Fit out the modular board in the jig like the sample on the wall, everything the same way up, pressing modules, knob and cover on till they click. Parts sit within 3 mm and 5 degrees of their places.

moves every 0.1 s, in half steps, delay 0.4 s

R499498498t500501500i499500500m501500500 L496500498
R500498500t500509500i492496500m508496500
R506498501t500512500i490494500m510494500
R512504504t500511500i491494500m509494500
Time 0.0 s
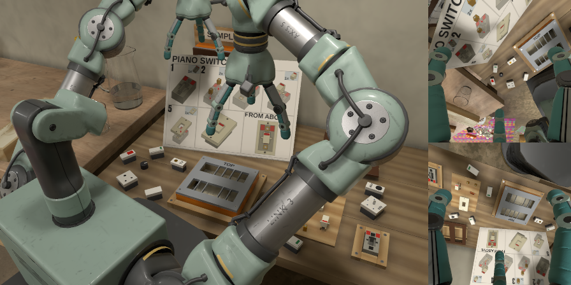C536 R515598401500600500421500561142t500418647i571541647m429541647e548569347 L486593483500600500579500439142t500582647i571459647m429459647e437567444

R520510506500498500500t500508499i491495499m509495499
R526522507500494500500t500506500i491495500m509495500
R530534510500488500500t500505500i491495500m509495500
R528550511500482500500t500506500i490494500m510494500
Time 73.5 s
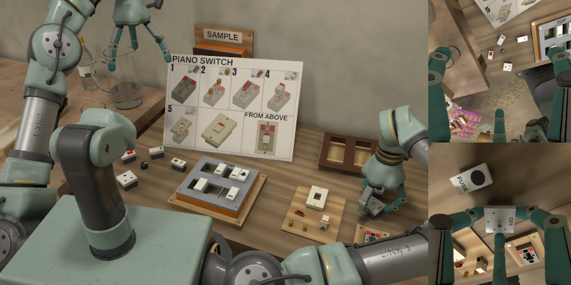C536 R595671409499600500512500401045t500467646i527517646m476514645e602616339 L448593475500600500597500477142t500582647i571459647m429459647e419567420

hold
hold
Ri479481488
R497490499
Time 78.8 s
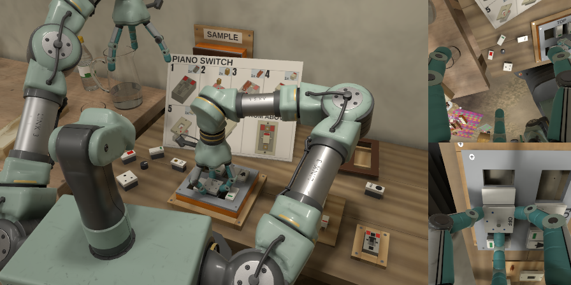C536 R495662422498600500582501558042t500467646i527515646m479511644e561595398 L447593475500600500597500477142t500582647i571459647m429459647e419567419

Rt501516494i482486492m506494497
Rt500506498i494494498m502498499
Rt500499500i501500500m499500500
Rt500498500i502501500m499501500
Rt500497500i503501500m498501500
Rt500497500i504501500m497502500
Rt500490500i509505500m487508501
Rt500493501i510506501m487508502
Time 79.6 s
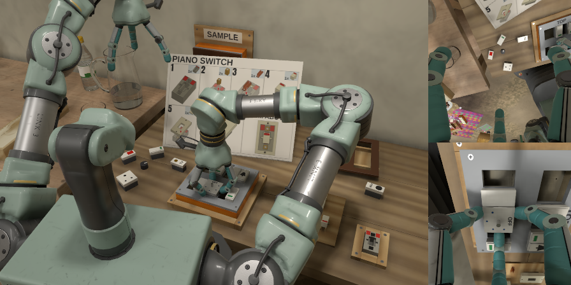C536 R495663422498600500582502558046t500465646i529516646m478512644e562596398 L447593475500600500597500477142t500582647i571459647m429459647e419567419

Rm487508502
Ri503502500m487509502
Ri499501500m486509502
Rm484510502
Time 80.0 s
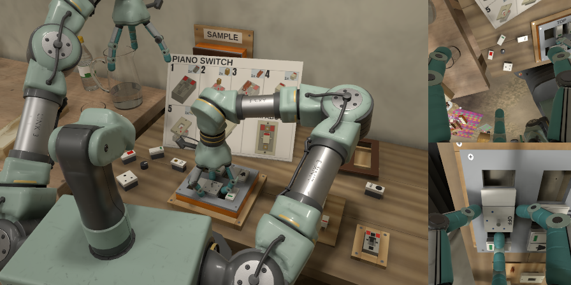C536 R495663422498600500582502558061t500457646i536520646m473515644e561596398 L447593475500600500597500477142t500582647i571459647m429459647e419567419

Ri499500500m483510502
Rm482511502
Rm481512502
Rm480512501
Rm479513501
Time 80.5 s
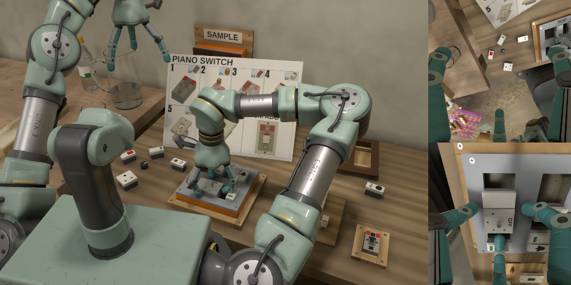C536 R494663423498600501582501558066t500456647i538522646m470517645e561595398 L447593475500600500597500477142t500582647i571459647m429459647e419567419

R507494493t500509500i493496500m502499502
R506476494t500513500i490494500m508495501
R504468495t500513500i490494500m509494501
R496472498501500497500t500513500i490494500m511493500
R493486500500500496500t500513499i490494500m511494499
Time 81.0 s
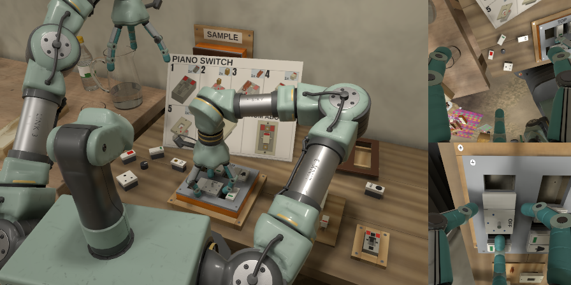C536 R494662423498600501582501558067t500456647i538522646m468519646e561595399 L447593475500600500597500477142t500582647i571459647m429459647e419567419

Rt500511499i490494500m506497499
Rt500506500i491495500m505497500
R499500498t500503500i495497500
Ri497498499m503498499
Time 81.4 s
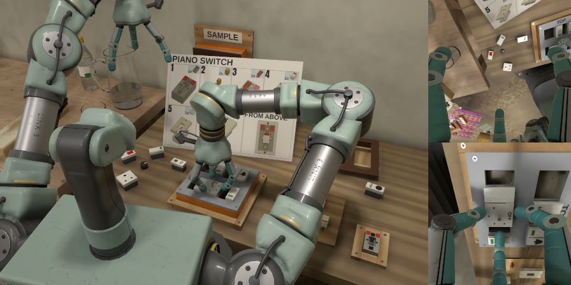C536 R495659422498600500582501557039t500473647i526515647m478513647e560593398 L448593475500600500597500477142t500582647i571459647m429459647e419567419

R500502496t500510496i488493494m512493494
Rt500501500i499499500m500500499
Rm498501501
R499500498
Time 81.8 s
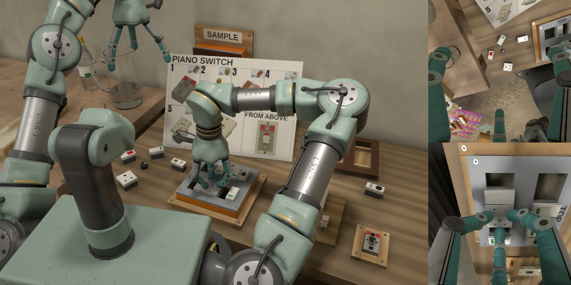C536 R494659422500600500582500558022t500481647i517510647m484509647e559592398 L447593475500600500597500477142t500582647i571459647m429459647e419567419

hold
R499504498
R499508498
R499514498
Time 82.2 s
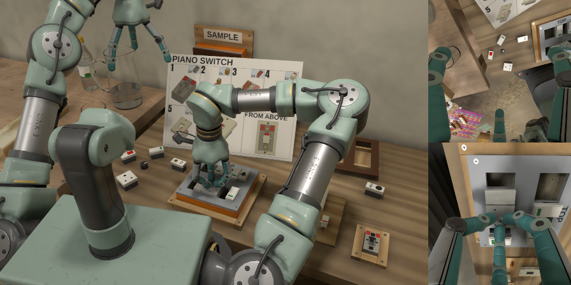C536 R494659422500600500582500558014t500484646i513507645m487507645e559593398 L447593475500600500597500477142t500582647i571459647m429459647e419567419

R499518498
R499524498t500499500
R501530497
R502536499i500500501
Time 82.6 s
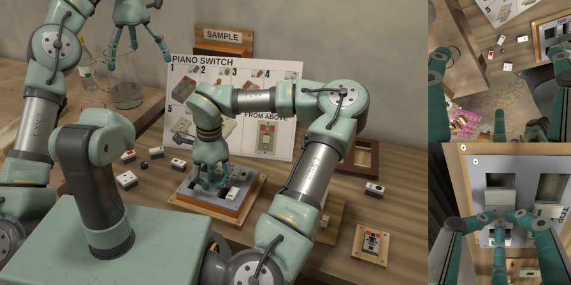C536 R494660422500600500582500558019t500483646i515509646m485509646e559593399 L447593475500600500597500477142t500582647i571459647m429459647e419567419

R502542499i499500500
R502544499t500505498i492495497m508495497
Rt500512495i484490492m516490492
Rt500519490i475485484m525485484
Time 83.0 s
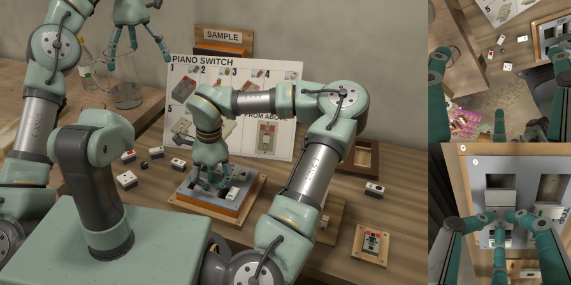C536 R494660422500600501582500557019t500483646i516509646m485509646e559594399 L447593475500600500597500477142t500582647i571459647m429459647e419567420

Rt500520489i477486482m523486482
Rt500512494i481490487m520490487
Rt500508497i484493491m517493491
R503528498t500506498i488495494m513495494
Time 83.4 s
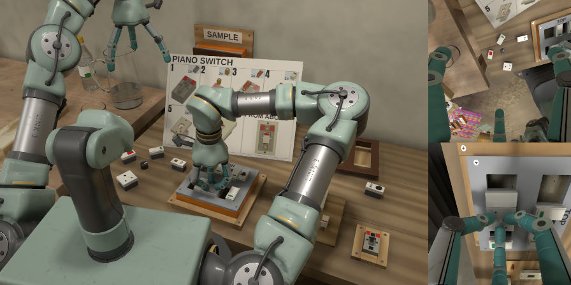C536 R493661422499600501582500558009t500486643i510507643m490506643e560594399 L447593474500600500597500477142t500582647i571459647m429459647e419568420

R503518498t500502499i496498498m505498498
R504502500t500499500i501500500m499500500
R511472498t500498500i502501500m498501500
R525444499499504498500t500497500i503502500m497502500
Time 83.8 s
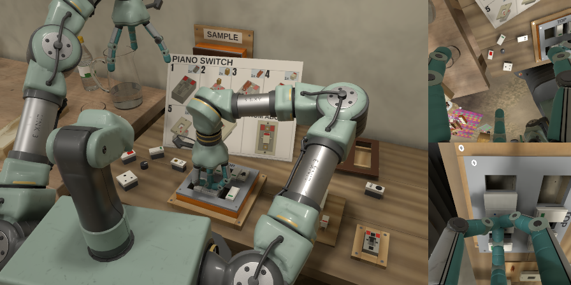C536 R493662422499600501582500557000t500494639i507502640m491502640e560595399 L447593474500600500597500477142t500582647i571459647m429459647e419568420

R563432499500512500500t500497499i503502500m497503500
R602444500500524500500t500483504i514509504m487509504
R636468502500536500500t500478506i518512506m483512506
R651486505500546500500t500480505i517512505m484511505
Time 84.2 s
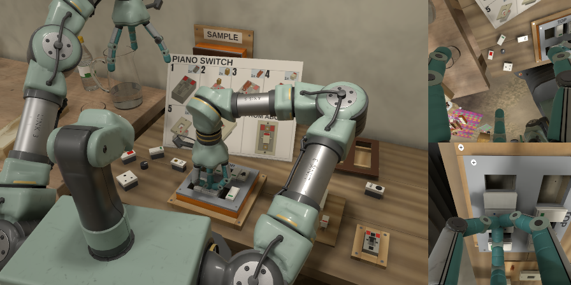C536 R494661423500600500582500558004t500490640i509503640m490502640e560593398 L447594475500600500597500477142t500582647i571459647m429459647e419568420

R657494506500552500500t500488503i511508503m490508503
R657498506500554500500t500494502m495504502
R656498504499556498500t500497501i503502501m497503501
R656498504501556497500
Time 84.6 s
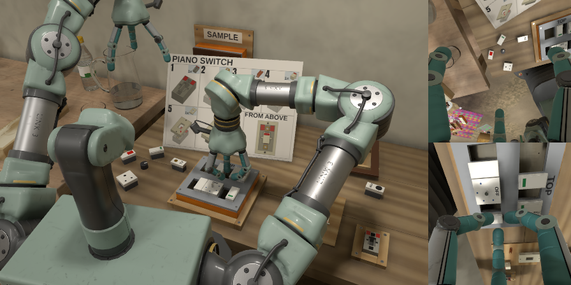C536 R511652423500600500589500546036t500474644i523511644m477512644e573591385 L447593475500600500597500477142t500582647i571459647m429459647e419567419

R656498504501554497500t500499500
R656498504501554497500
R656498504499554498500
R654498505499554498500
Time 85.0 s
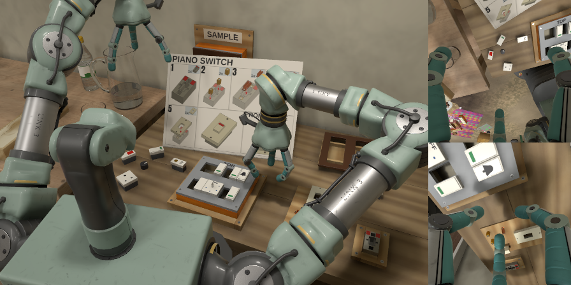C536 R537652424499600500599501516054t500465646i530517646m470517646e586595371 L448593475500600500597500477142t500582647i571459647m429459647e419567419

R654500505499556498500
R652506506501554497500
R644520504501550497500
R630534504501542497500
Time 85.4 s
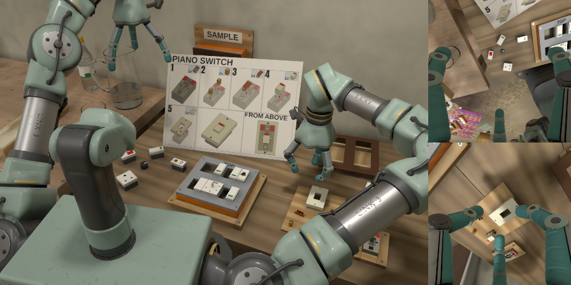C536 R560652425499600500599501489055t500464646i531517647m469518647e591598362 L448593475500600500597500477142t500582647i571459647m429459647e419567419

R600550501502530499500
R569558502501518497500
R535554499
R513540499
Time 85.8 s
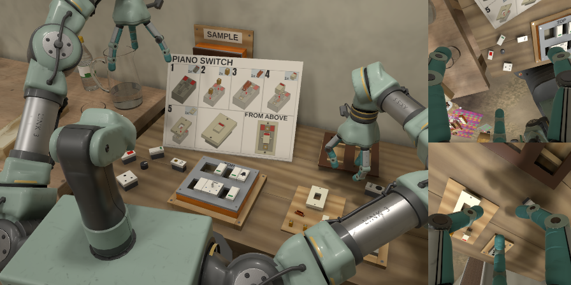C536 R588654426499600500590500456055t500464646i531517647m469518647e595602356 L448593475500600500597500477142t500582647i571459647m429459647e419567419

R501522497
R497508499500500500500
hold
hold
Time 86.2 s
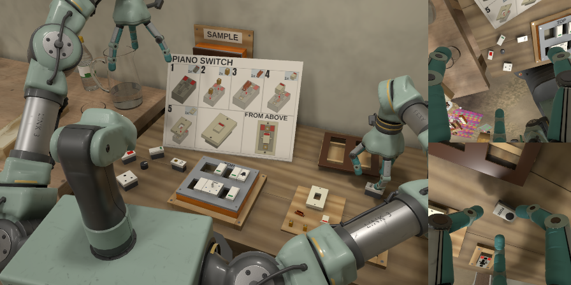C536 R600664426500600500584500446055t500464646i531517647m469518647e597607356 L448593475500600500597500477142t500582647i571459647m429459647e419567420

hold
hold
hold
R496494498
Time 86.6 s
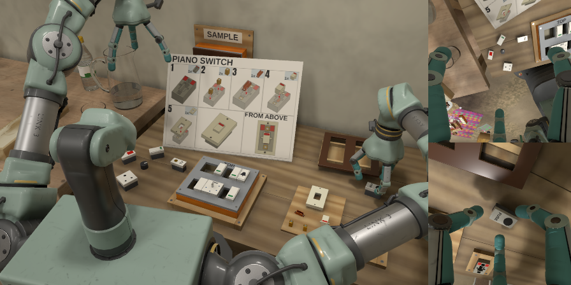C536 R600666426500600500584500446055t500464646i531517647m469518647e597608356 L448593475500600500597500477142t500582647i571459647m429459647e419567419

hold
hold
R496496498
hold
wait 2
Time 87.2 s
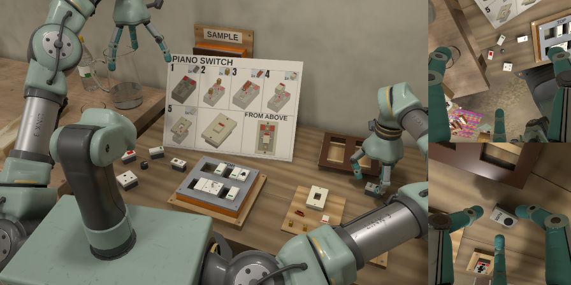C536 R600666426500600499584500446055t500464646i531517647m469518647e597608356 L448593475500600500597500477142t500582647i571459647m429459647e419567419

R497508499502502499500t500508500i493496500m507496500
R496520498t500512500i490494500m510494500
R496526498500502500500t500512500i489494500m510494500
R497522499t500511500i490495500m510494500
R497512499t500503499i495498498m505497498
Rt500502500i497499500m502499500
Rt500502499i497498499m503498499
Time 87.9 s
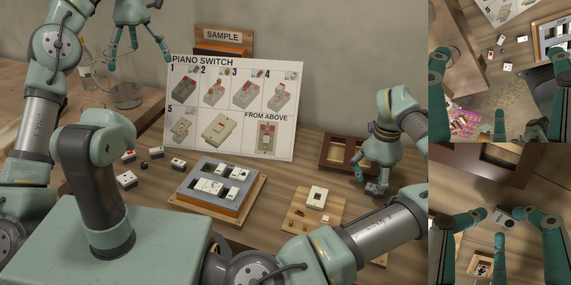C536 R600669426500600500584500446036t500475647i523513647m477513647e597609356 L448593475500600500597500477142t500582647i571459647m429459647e419567420

Rt500508497i490494496m510495496
Rt500513495i484491492m516491492
Rt500513494i483491491m517491491
hold
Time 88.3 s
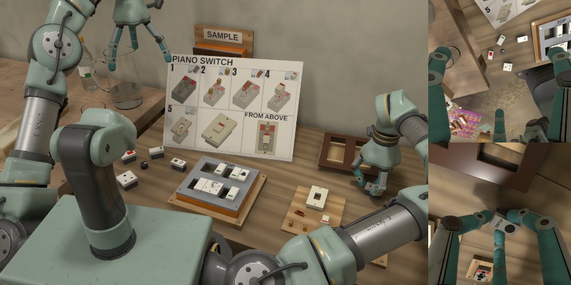C536 R600671427500600500584500445026t500479646i518510646m481511646e598610356 L448593475500600500597500477142t500582647i571459647m429459647e419567420

Rt500511495
hold
hold
R499482498
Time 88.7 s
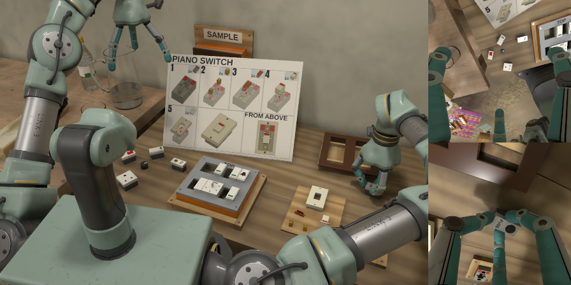C536 R600671427500600500584500445021t500483645i516509646m483509645e598610356 L448593475500600500597500477142t500582647i571459647m429459647e419567419

R494464499
R479434497502492499500e489462502
R456410494502480499500
R420404489503458498500
R387410485503440498500
R359434482505426497500
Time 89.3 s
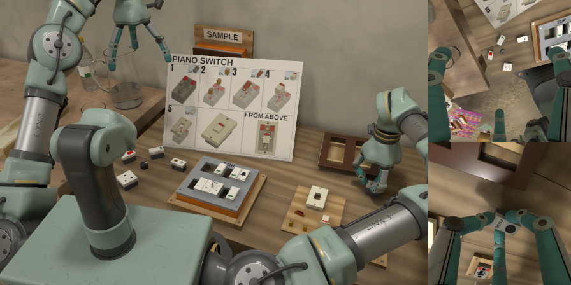C536 R599666427500600500584500446021t500483645i516509646m483509645e597608356 L448593475500600500597500477142t500582647i571459647m429459647e419567419

R347452482504420495500
R340470482504418495500
R337482481503418493500
R336488479503418493500
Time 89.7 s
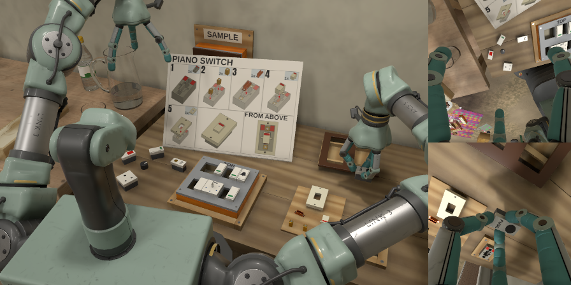C536 R587653425501600502594500467021t500483645i516509646m483509645e595601354 L447593475500600500597500477142t500582647i571459647m429459647e418567419

R336494479503416493500
R336496479503416493500i483492491
R335498481503416493500
R335498481502418492500
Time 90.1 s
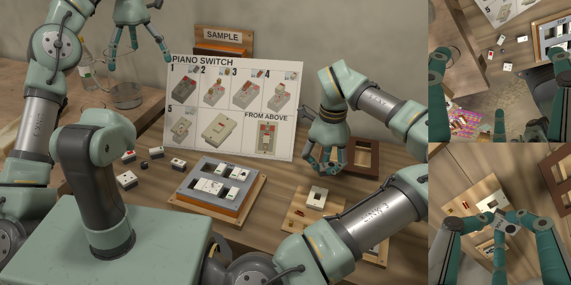C536 R558648422503600506598496519021t500483645i516509646m483509645e591595359 L448593475500600500597500477142t500582647i571459647m429459647e419567420

R337498481502420492500
R347500482500428493500
R360502484501438494500e411470581
R383514486500456496500
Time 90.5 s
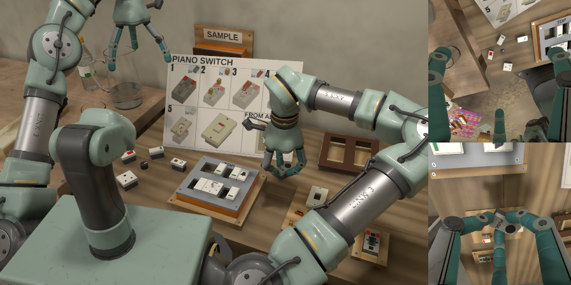C536 R531648420505599509578490562021t500483645i516509646m483509645e583589371 L448593475500600500597500477142t500582647i571459647m429459647e419567420

R407526487501472497500
R443532491
R471530495500494500500
R491520496
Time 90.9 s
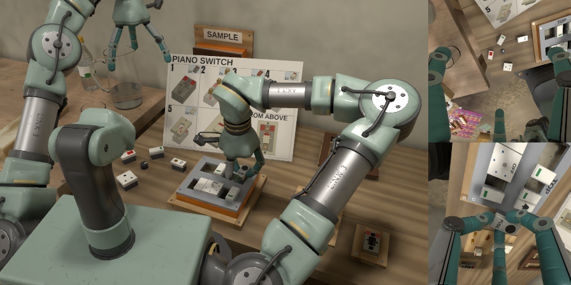C536 R509649418506599511552487585021t500483645i516509646m483509645e572585382 L447593475500600500597500477142t500582647i571459647m429459647e419567419

hold
R501502497501500502500
hold
Rt500510496i483492491m517493492
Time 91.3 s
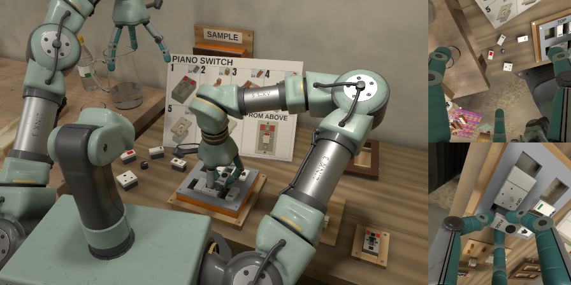C536 R500654416506599512543487589021t500483645i516509646m483509645e563584390 L447593475500600500597500477142t500582647i571459647m429459647e418567419

hold
hold
hold
R502498499
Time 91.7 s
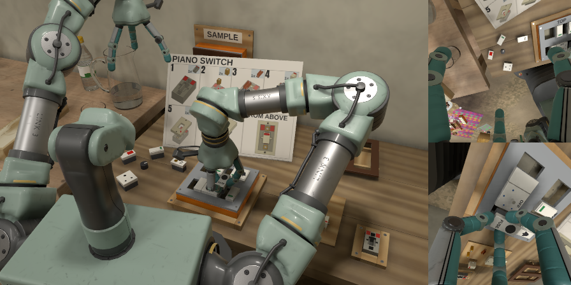C536 R500655416505599512543487589021t500483645i516509646m483509645e563585391 L447593475500600500597500477142t500582647i571459647m429459647e418567419

hold
hold
hold
R499504498501500497500
R500510496
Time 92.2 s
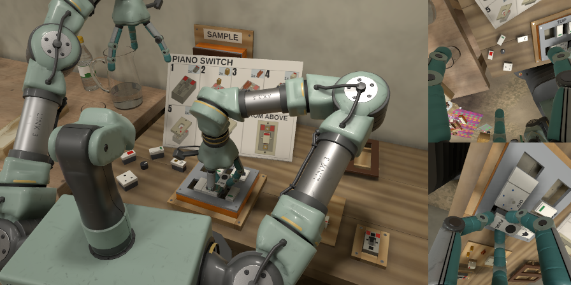C536 R500655416505599512543487589021t500483645i516509646m483510646e564585391 L447593475500600500597500477142t500582647i571459647m429459647e418567419

R500514496i482493490m517492491
R500514496
R498514497
R499512494
R499512494497500499500
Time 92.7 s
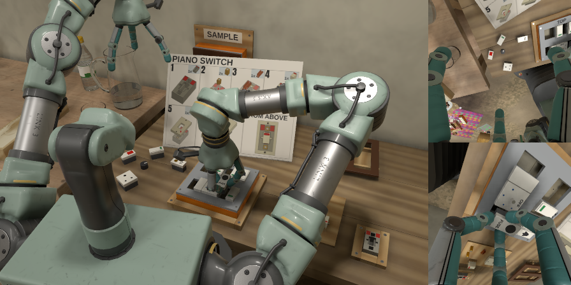C536 R500656416506599512543486589021t500483645i516509646m483510646e563586391 L447593475500600500597500477142t500582647i571459647m429459647e418567420

R499510494496500500500
R501508497490500504500
R501504502485500507500
R502502503484500508500
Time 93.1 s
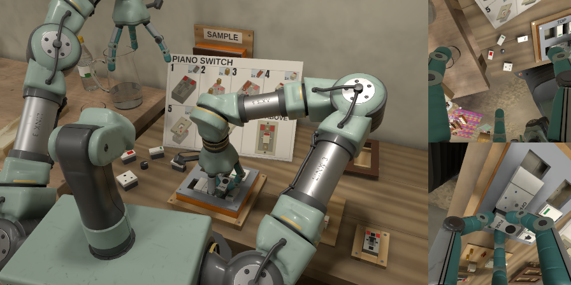C536 R500659416506599512543486589021t500483645i516510646m483510646e563587392 L447593475500600500597500477142t500582647i571459647m429459647e418567420

R502500503487500506500
R501500502493500504500
hold
hold
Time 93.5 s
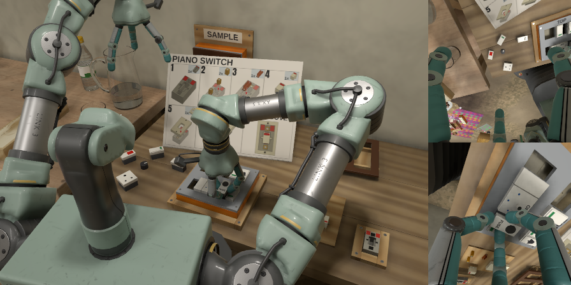C536 R500660416504600506543493590020t500483645i516510645m483510646e564590393 L447593475500600500597500477142t500582647i571459647m429459647e418567419

hold
Rt500505498i491496496m509497496
Rt500501500i499500500m501500500
Rt500499500i501501500m499501500
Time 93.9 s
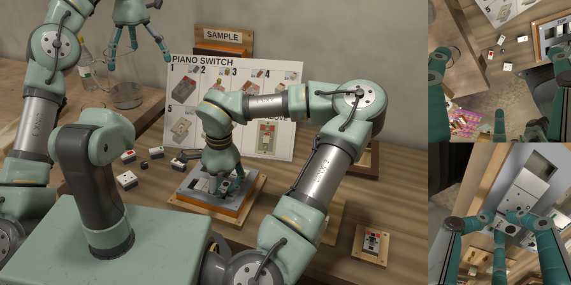C536 R500660416502600502543497590020t500483645i516509645m483509645e565591393 L447593475500600500597500477142t500582647i571459647m429459647e418567419

Rt500497500i502501500m497501500
Rt500496499i502502499m496502500
Rt500491500i506504500m492505501
Ri508505500m491506501
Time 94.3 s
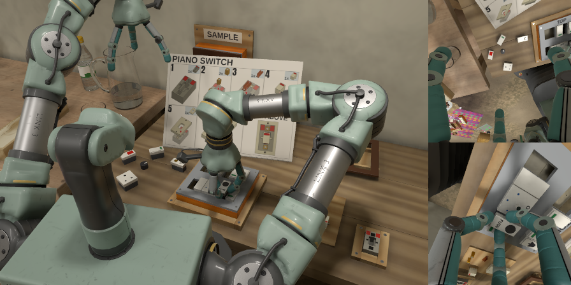C536 R500660416502600502543498590023t500481646i518510646m483510646e565591393 L447593475500600500597500477142t500582647i571459647m429459647e418567420

R499498498t500494501i506503501m490507502
Rm490506502
Ri503501501m492505502
Rt500499500i503501501m493504502
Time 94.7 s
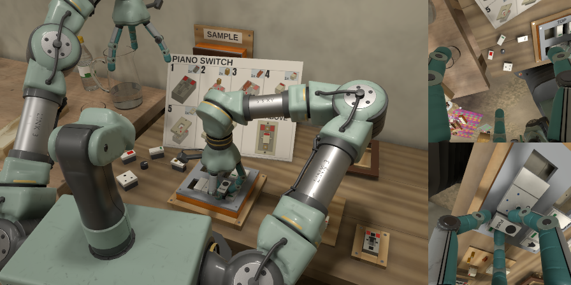C536 R500660416502600502543498590032t500475646i521512646m480511645e565591393 L447593475500600500597500477142t500582647i571459647m429459647e418567420

Ri504501501
Ri504502502
Rm496503502
Ri505501502
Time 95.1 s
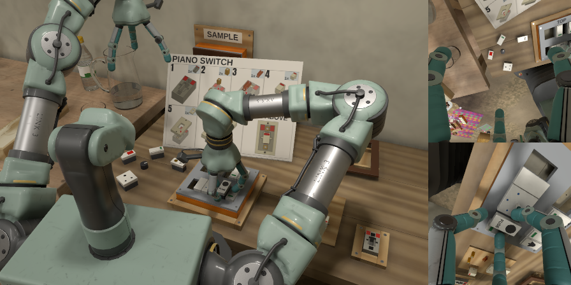C536 R500660416502600502544498590042t500471647i524514646m473516646e565591393 L447593475500600500597500477142t500582647i571459647m429459647e418567419

hold
R499498498t500504500i498497500m500500501
R502482503i496496500m503498501
R503466508t500504500m504498500
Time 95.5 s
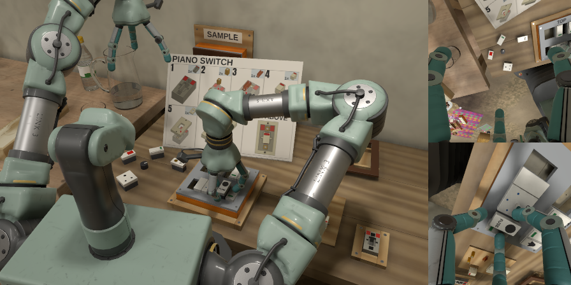C536 R500660416502600502544497590044t500471646i524516647m472516646e565591393 L447593475500600500597500477142t500582647i571459647m429459647e419567420

R505464511498500501500t500504500i495497500m505497500
R505476511497500502500t500504500i495497499m505497499
R504490507t500504500i495497500m505497500
Rt500504500i495497500m505497500
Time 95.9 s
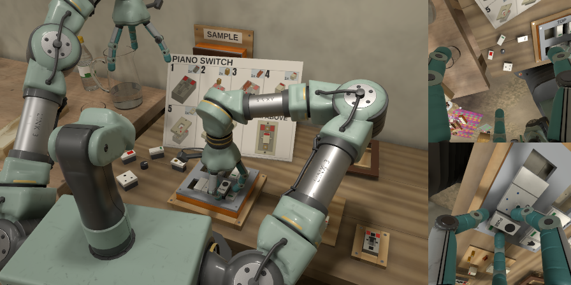C536 R501658417502600502544498590038t500474646i522513647m474515647e565590392 L447593475500600500597500477142t500582647i571459647m429459647e419567420

Rt500504500i496498500m504498500
R498498497t500504500i495497500m505497500
R498500497t500504500i495497500m505497500
Rt500504500i495497500
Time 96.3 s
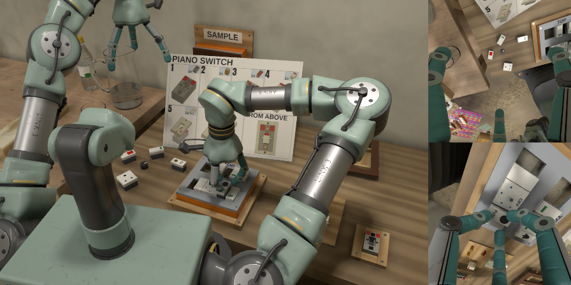C536 R501655418501600500544499590028t500479646i517510647m479512647e565589391 L447593475500600500597500477142t500582647i571459647m429459647e418567419

R498502497t500504500i495497500m505497500
Rt500504501i495497500m505497500
Rt500504501i495497500m505497500
Rt500505500i495497500m505497500
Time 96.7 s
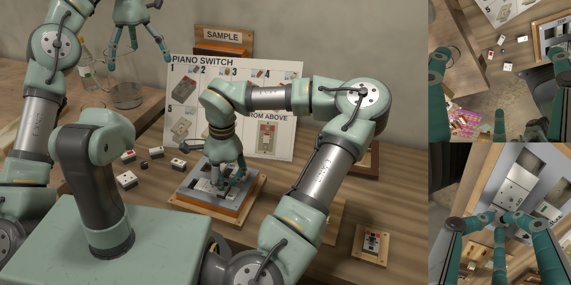C536 R501656418501600500544500590016t500483646i512507647m484509647e565589391 L447593475500600500597500477142t500582647i571459647m429459647e418567419

R499502498t500506499i496498499m505497499
R499508498t500506499m505497499
R500510500t500506499i498499499m505497499
R502512499t500503498i495497497m504498498
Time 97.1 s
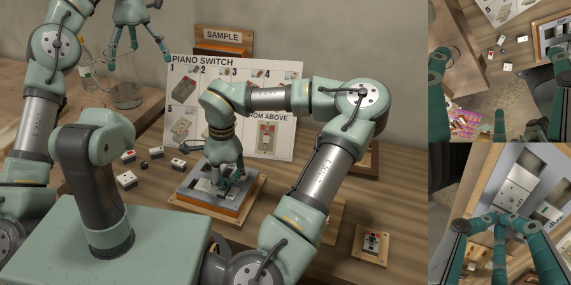C536 R501656418501600500544499590005t500488647i507504647m489506647e565589392 L447593475500600500597500477142t500582647i571459647m429459647e418567419

R502516499t500508495i489493493m511494493
R500524500t500518489i477486483m523487484
R502530499t500526482i468481471m531483472
R501530497m531483473
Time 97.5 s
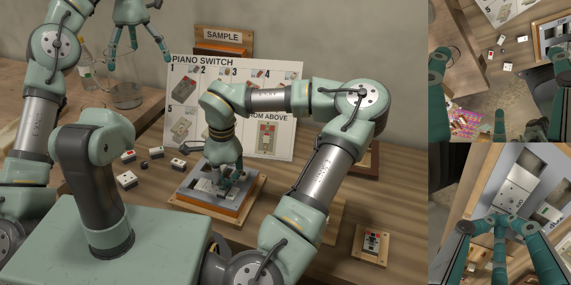C536 R501657418501600501544499590000t500492647i505504647m492504647e565590392 L447593475500600500597500477142t500582647i571459647m429459647e418567419

R502532496
R502538496497500499500t500525483
hold
R502528496
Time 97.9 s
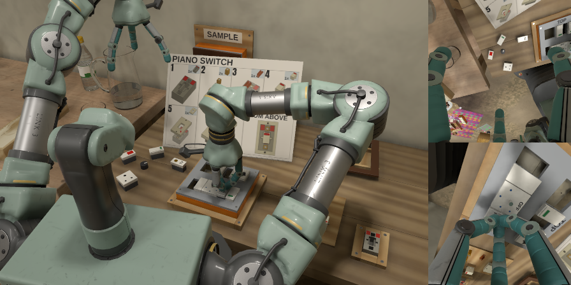C536 R501659419500600501543499590000t500494646i504503646m494502646e566591393 L447593475500600500597500477142t500582647i571459647m429459647e419567420

hold
hold
R502516496t500520487i474484477m526486478 L493502485500498500500t500492500i493504500m507504500
R504500495t500501496i494495492m508497492 L486504471500494500500t500488500i489506500m511506500
